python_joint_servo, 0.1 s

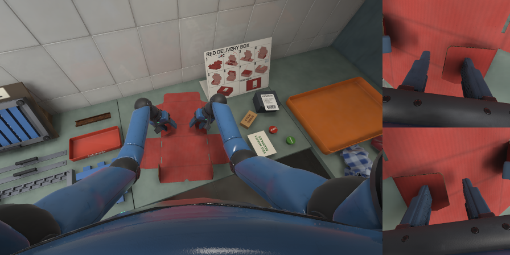R joints -6 23 62 26 -83 4, 569 -69 59, 1 43 -90, 1 90 43, 50. L joints -5 24 61 26 -83 2, 570 73 60, -1 -44 -90, 1 90 -44, 50. Torso joints 780. Base. Head -5 61. Camera 95 -5 888, 49 -4 -87, -8 -100 0
right.servo_j([-0.103, 0.408, 1.074, 0.448, -1.441, 0.068])
right.gripper.move(0.050)
left.servo_j([-0.091, 0.416, 1.060, 0.458, -1.450, 0.030])
left.gripper.move(0.050)
torso.move(0.780)
base.move(0.000, 0.000, 0.000)
head.move(-0.079, 1.061)

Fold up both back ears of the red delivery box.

right.servo_j([-0.125, 0.422, 0.990, 0.438, -1.361, 0.057])
left.servo_j([-0.118, 0.431, 0.971, 0.440, -1.370, 0.030])
